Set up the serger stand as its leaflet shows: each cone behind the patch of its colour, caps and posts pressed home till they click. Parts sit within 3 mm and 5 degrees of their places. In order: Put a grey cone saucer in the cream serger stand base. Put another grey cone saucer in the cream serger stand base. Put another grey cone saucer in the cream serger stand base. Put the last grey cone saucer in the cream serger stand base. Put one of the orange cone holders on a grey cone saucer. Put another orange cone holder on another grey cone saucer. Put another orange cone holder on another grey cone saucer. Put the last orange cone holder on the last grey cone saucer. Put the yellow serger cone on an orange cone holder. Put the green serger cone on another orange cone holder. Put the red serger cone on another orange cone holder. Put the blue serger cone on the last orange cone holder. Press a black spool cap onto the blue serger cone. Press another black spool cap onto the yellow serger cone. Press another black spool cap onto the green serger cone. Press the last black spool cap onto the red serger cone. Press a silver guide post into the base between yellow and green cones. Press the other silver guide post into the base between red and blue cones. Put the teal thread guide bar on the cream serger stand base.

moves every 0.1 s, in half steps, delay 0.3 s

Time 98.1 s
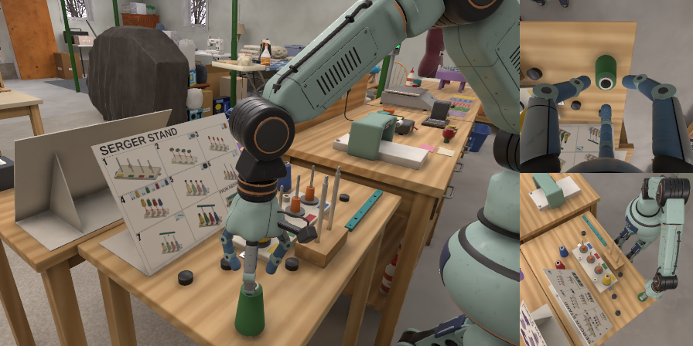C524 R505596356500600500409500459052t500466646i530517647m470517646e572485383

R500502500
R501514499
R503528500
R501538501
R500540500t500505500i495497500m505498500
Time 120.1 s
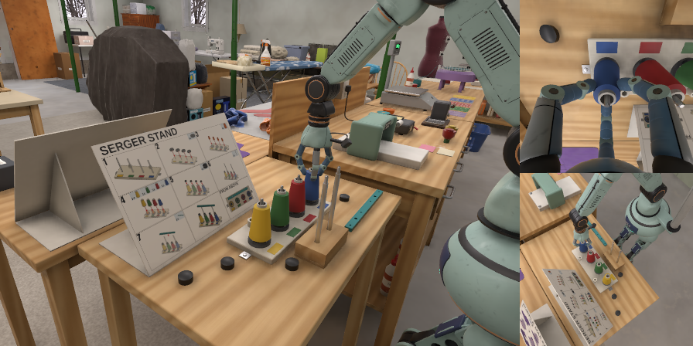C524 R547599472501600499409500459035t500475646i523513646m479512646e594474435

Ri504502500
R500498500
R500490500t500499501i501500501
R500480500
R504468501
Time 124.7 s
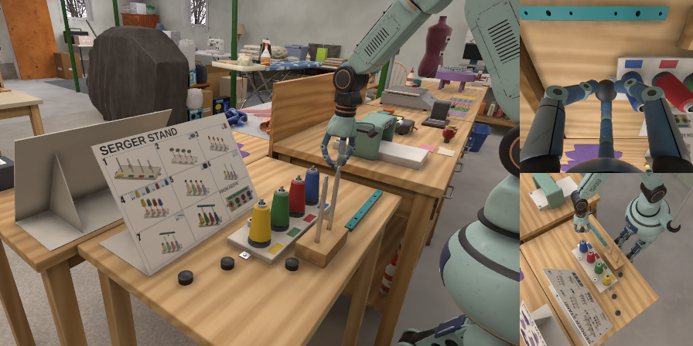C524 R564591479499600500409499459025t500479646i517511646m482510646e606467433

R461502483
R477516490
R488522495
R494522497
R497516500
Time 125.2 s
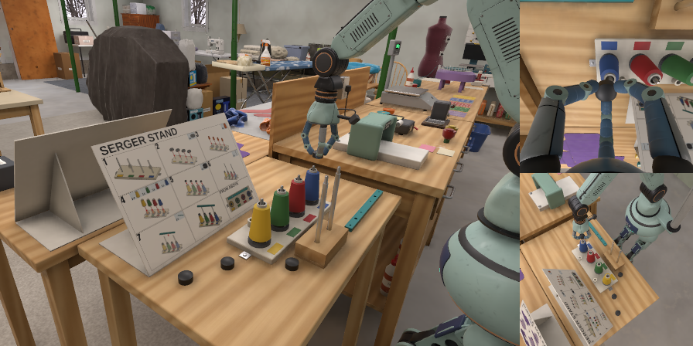C524 R548583472500600500409499459025t500479646i517511646m482510646e602467429

R500508500
R501502501
hold
R500500500i476484484
hold
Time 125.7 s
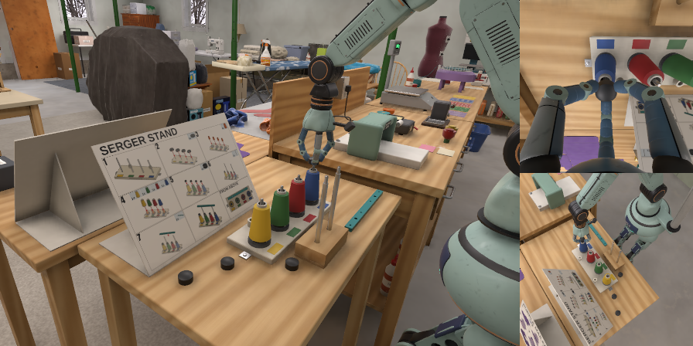C524 R547587471499600499409499459025t500479646i517511646m482510646e600469431

R500504500500500497500
R500508500501500496500
R500510500501500496500
R500512500
R500516500
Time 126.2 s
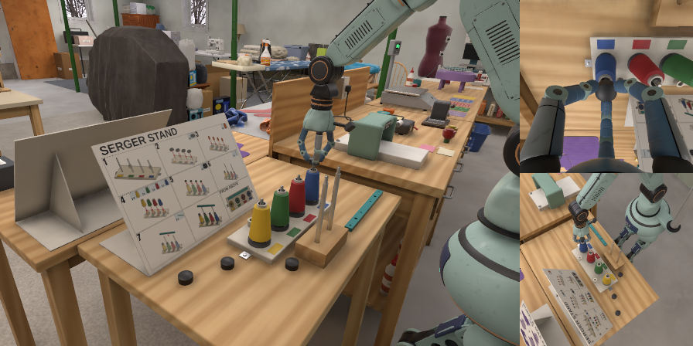C524 R547588471500600499409500459025t500479646i517510646m482510646e599469431

R500518500
R500520500
R500520500
R501516499
R500516500
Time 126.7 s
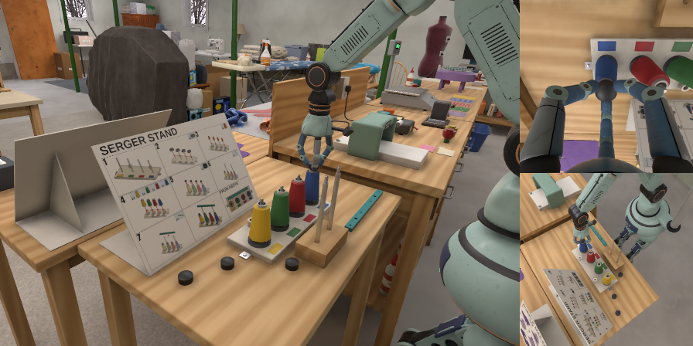C524 R547591471502600500409502459025t500479646i517510646m482510646e597471432

R500516500
hold
R500506500
R501496499
R503494500
hold
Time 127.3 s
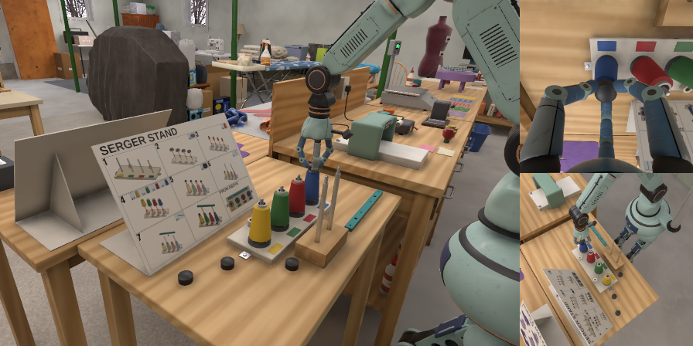C524 R547593471502600500409501459025t500479646i518509645m483510645e596471432

R500496500
hold
Rt500515493i480489489m519489489
R500498500t500505498i493496497m507496497
Rt500499500i501500500m499501500
Rt500497500i503501500m498502500
Rt500496500i504502500m496502500
R500490500t500494500i506504500m494503500
R499478499t500496500
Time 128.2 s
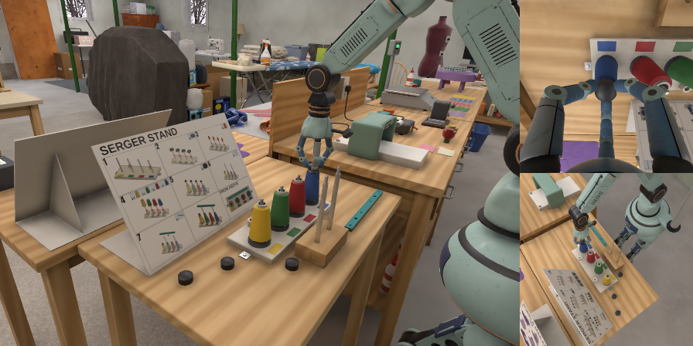C524 R547592471502600500409502459028t500477646i519510646m481511646e597471432

R490470493
R474472484
R450480468
R430486455
R419494443
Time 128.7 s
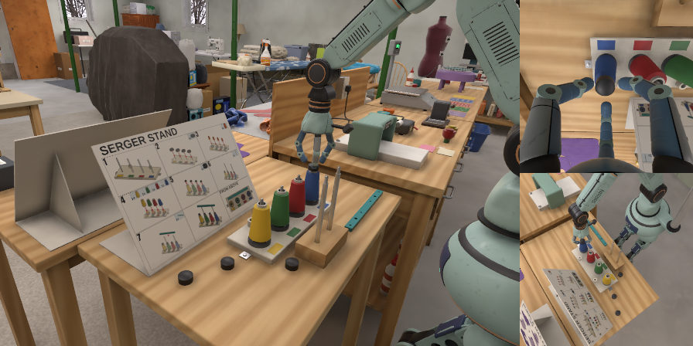C524 R546588471502600500409501459042t500471646i525514646m475514646e598470431

R415502436499500501500
R413506432
R417508430
R419510426
R421512423500500503500
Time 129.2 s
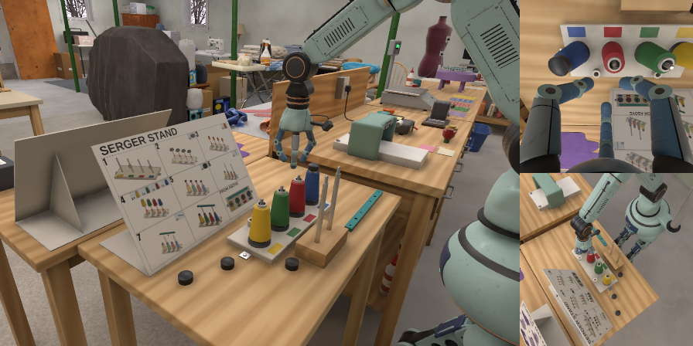C524 R528585458502600500409502459043t500471646i526515646m475514646e591473426

R424512423
R427514423
R428516421
R428518418
R431520415499500504500
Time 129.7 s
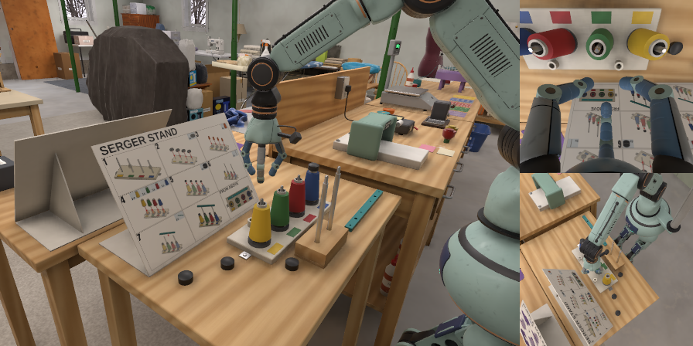C524 R506588438501600500409501459043t500471646i526515646m475514646e578481419

R437524415
R438526414
R439530415
R444534413
R448538415
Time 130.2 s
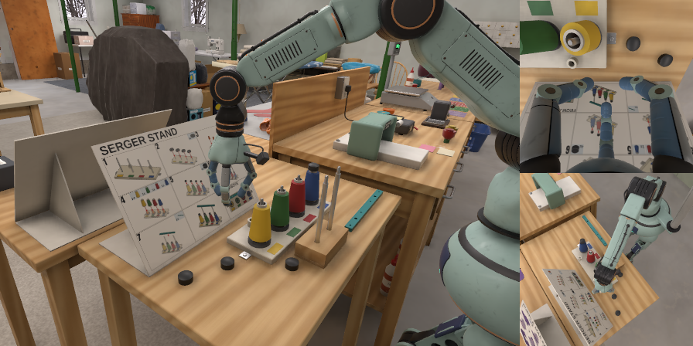C524 R487593415500600500409500459043t500471646i526515646m475514646e565492410

R454548417
R461558427
R474562449
R486558471
R494544489
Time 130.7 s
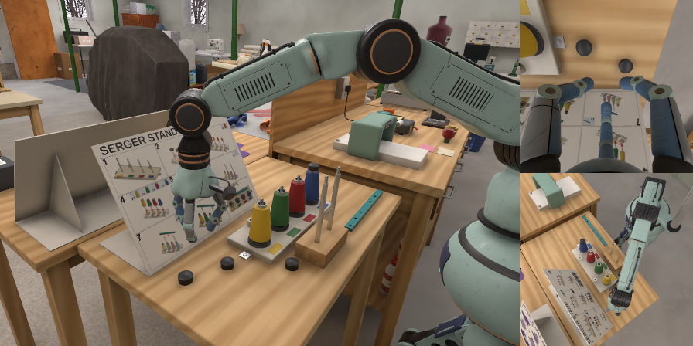C524 R473603392500600500409500459043t500471646i526515646m475514646e554510398

R499528499
R501512501
R500504500
hold
hold
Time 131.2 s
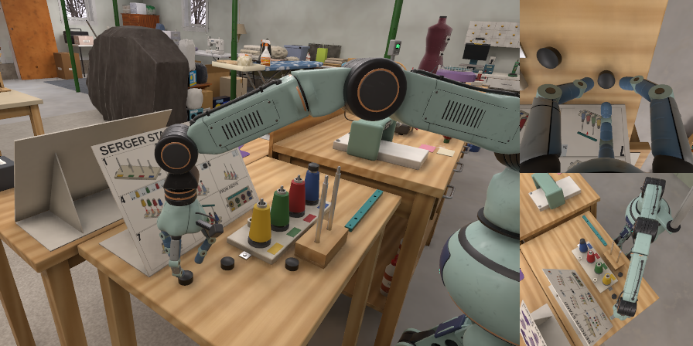C524 R469616384500600500409500459043t500471646i526515646m475514646e550523393

R500512500
R500522500499500501500
R500530500
R500530500t500505500i495497500m504498500
R500524500t500511500i490494500m510495500
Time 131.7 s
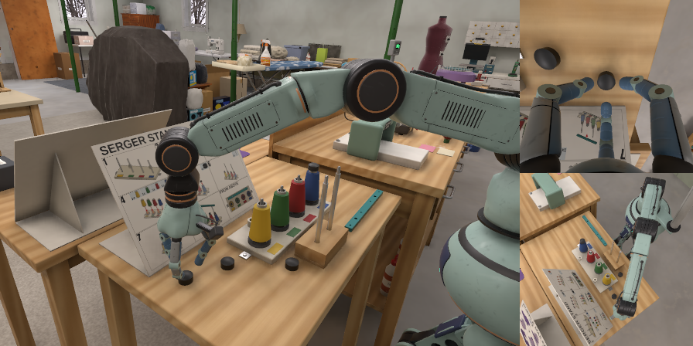C524 R469617384500600500409500459043t500471646i526515646m475514646e550524393

R500514500t500511500i490494500m510495500
R500506500t500501500i498499499m502499499
Rt500507496i488494494m511493494
Rt500515492i479488487m520488488
Rt500520490i475486484m525486485
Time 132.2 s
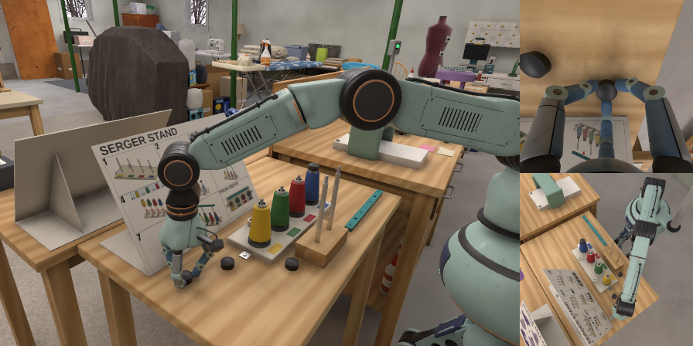C524 R469624384499600499409499459028t500479647i520511647m480512647e549527393

R501498501i476486485
R501488501t500518491
R501474501
R504454504
R512436508
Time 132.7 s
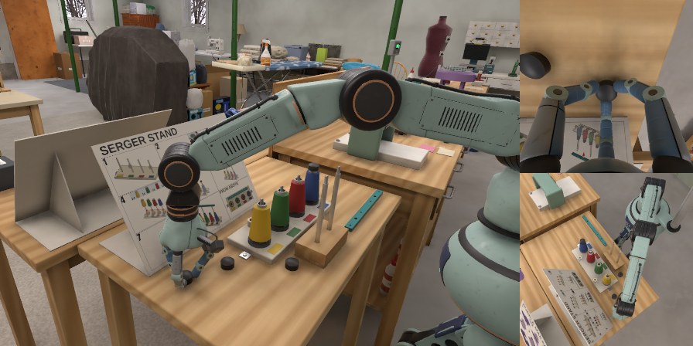C524 R469624384499600499409499459026t500480645i518510645m481511645e549526394

R524420519
R538414529
R550418540
R557426547
R565434551
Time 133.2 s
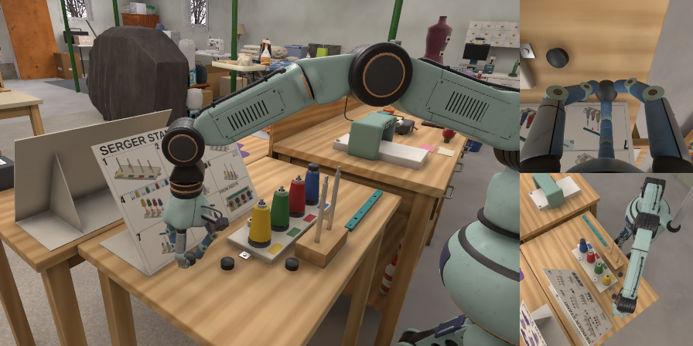C524 R472610386499600499409498459026t500480645i518510645m481511645e553514395

R568442553
R571448556
R571454559
R569464558
R565474554
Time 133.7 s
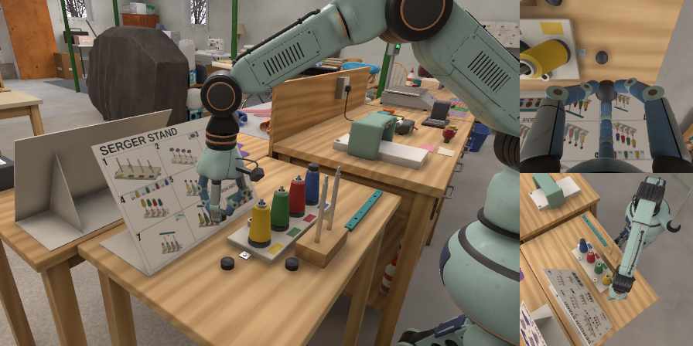C524 R488591399498600499409498459025t500480645i518510645m481511645e567489403

R554490544i477487486
R540504531
R524516519
R510522509
R504522504
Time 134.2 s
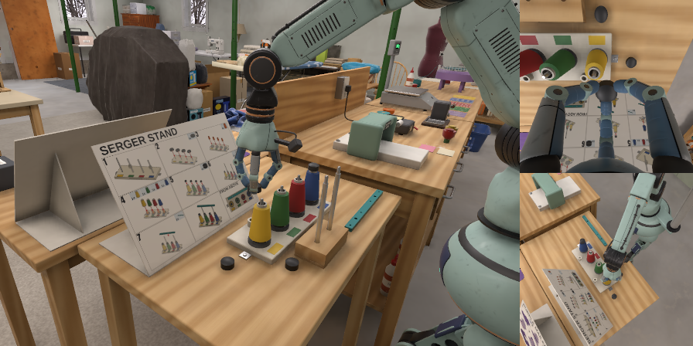C524 R506583414498600499409498459025t500480645i518510645m481511645e582475410

R501516501
R500508500
hold
hold
R499504499506500500500
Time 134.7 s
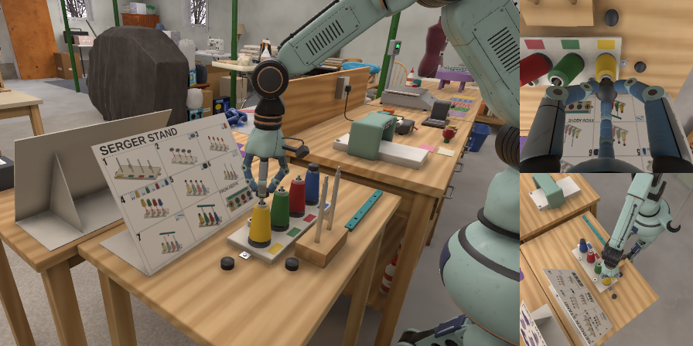C524 R509587416499600499409499459025t500480645i518510645m481511645e581475411

R499506499511500499500
R500510497
R501512499
R501516501
R500518500
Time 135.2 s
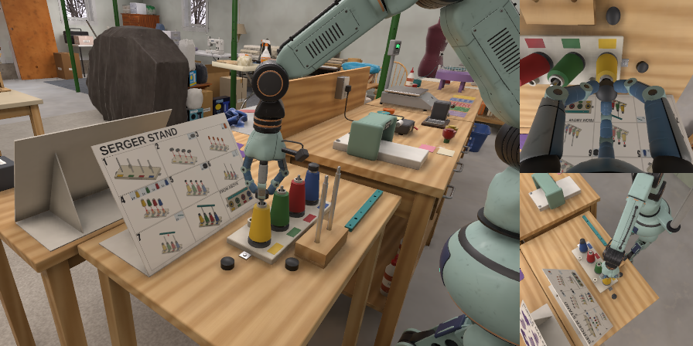C524 R508588416499600503409501459025t500480645i518510645m481511645e580476410

R500520500t500519490i477488487m524486485
R500520500
R500516500
R500516500
R500516500
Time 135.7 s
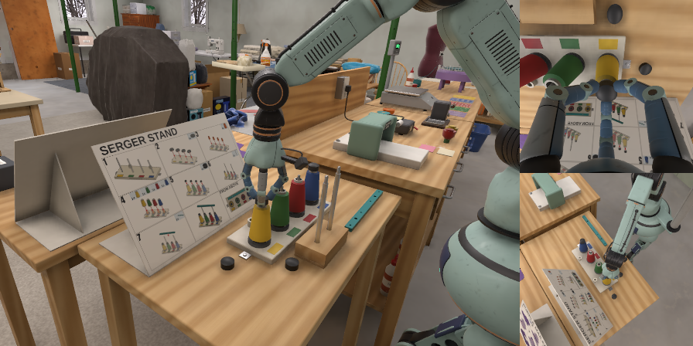C524 R509592416499600504409501459025t500480645i518510645m482511645e578477410

Rt500518491i477487486
R500504500
R500496500
R500494500
hold
hold
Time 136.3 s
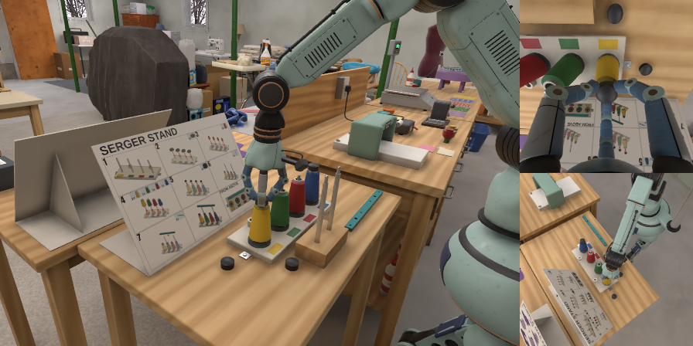C524 R509593416499600504409501459025t500480645i517510645m481511645e578477410

hold
R500498500t500509496i487493494m513493494
Rt500501500i499500500m501500500
Rt500498500i502501500m498501500
R500498500t500496500i503502500m497502500
R500490500t500494500i505503500m496502500
R500478497t500494500i505503500m495503500
R501470490t500496501m497502501
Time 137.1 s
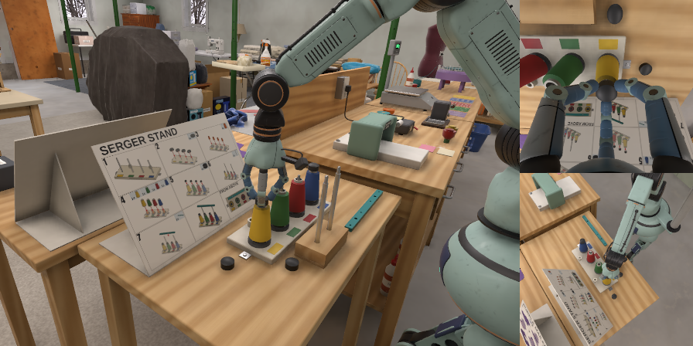C524 R509592416499600504409501459029t500478646i519511646m480512646e579477410

R502468477i502501501
R499480459
R495496444497500500500
R481518437
R465534441497500500500t500499500
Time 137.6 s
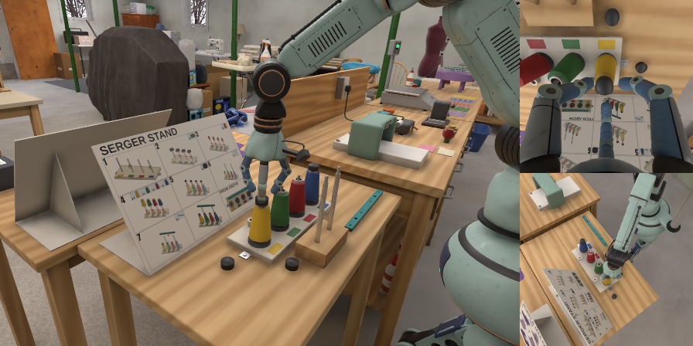C524 R509586414499600504409501459042t500471646i525514646m475514647e581475408

R448552456497500500500
R438566470496500499500
R440578486494500500500
R449584497
R466578502
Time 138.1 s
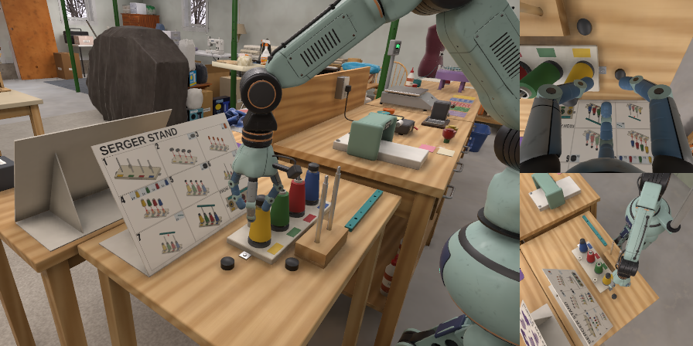C524 R502592399500600502409501459043t500470647i525514647m475515647e574481403

R483566504
R493546505
R497528503
R500514500
hold
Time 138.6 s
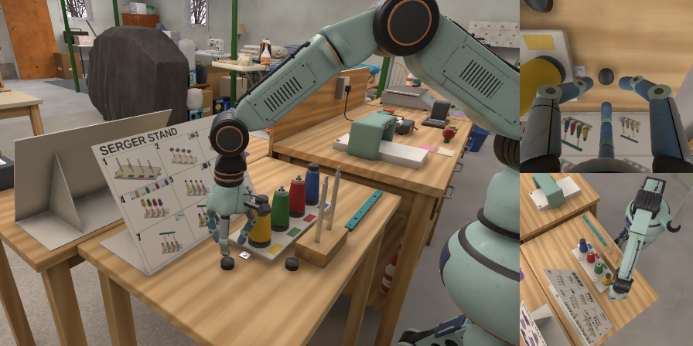C524 R491612397500600500409500459043t500470647i525514647m475515647e561498402

hold
hold
R499510501
R500522500499500501500
R500530500
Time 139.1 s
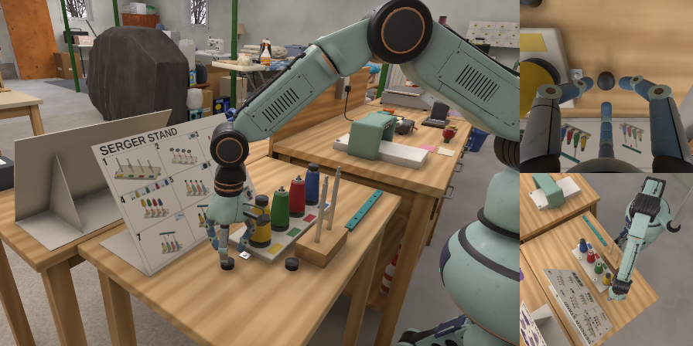C524 R490616397499600500409499459043t500470647i525514647m475515647e559500402

R501530501t500506500i494497500m505497500
R500522500t500512500i489494500m511494500
R500512500t500512500
R500506500t500504499i495497498m505497498
Rt500510495i486492492m514492492
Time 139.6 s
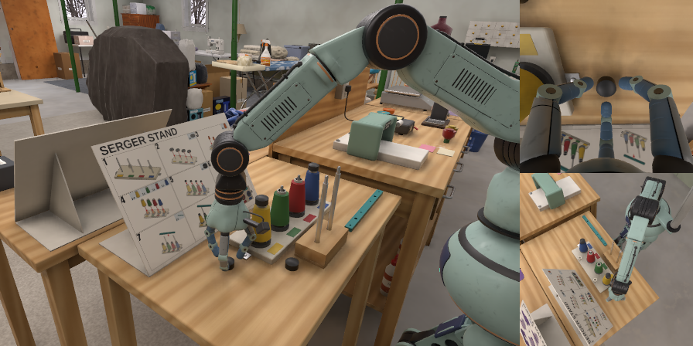C524 R490622397499600499409499459040t500472647i524514647m476514647e558503402

Rt500518490i476486485m523486485
Rt500521489i474484483m526485483
R500500500m525485484
R500488500
R500474500
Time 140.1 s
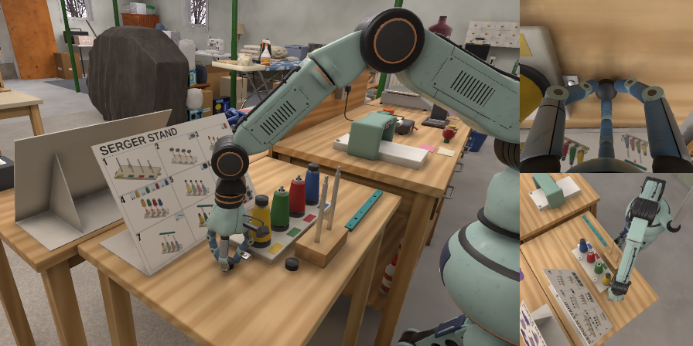C524 R490623397499600499409499459026t500479646i518511646m482511646e557504402

R500452500
R501430501
R504410504
R507400507
R512398514
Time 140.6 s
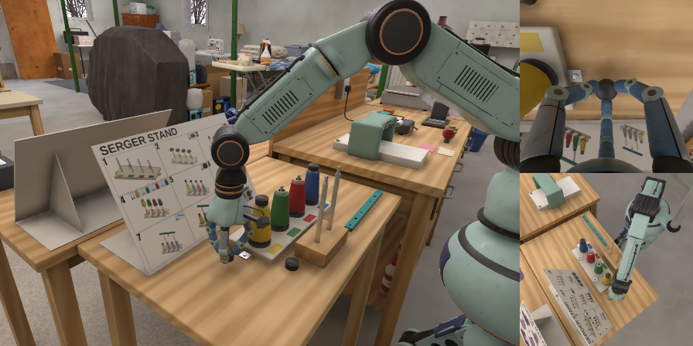C524 R490616397499600499409498459026t500479646i518511646m482511646e559501402

R519402523
R532412540
R542426552
R553444564500500497500
R560460574
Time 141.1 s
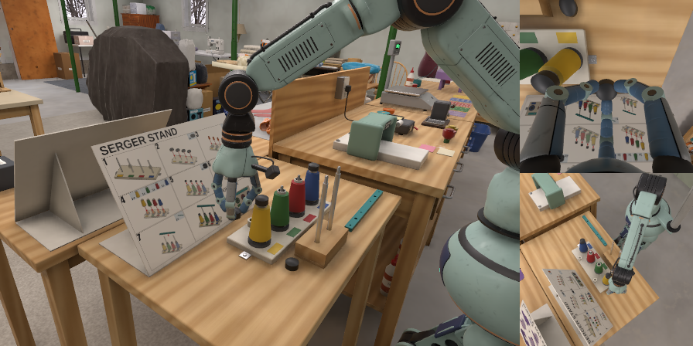C524 R495587403498600499409498459025t500479646i518511646m482511646e572483405

R565476578
R565488578
R563500574
R558510567
R542520552
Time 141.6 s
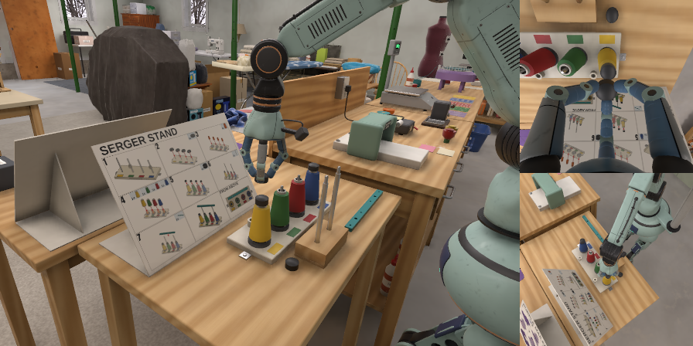C524 R509578420499600499409498459025t500479646i518511646m482511646e584473411

R527528533
R512532516
R505532507
R501526501m524484484
R500516500
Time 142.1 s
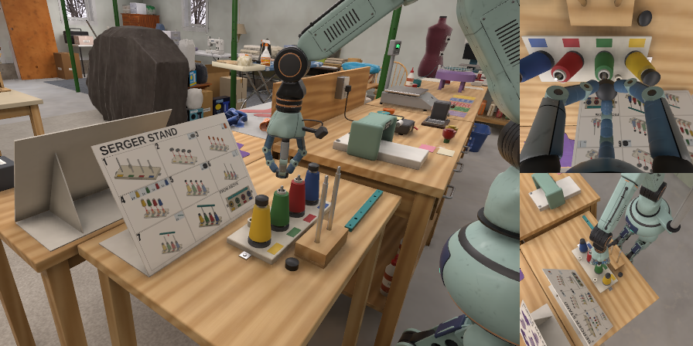C524 R521583435499600499409499459025t500479646i518511646m482511646e590470417

R500508500
hold
hold
hold
R500502497
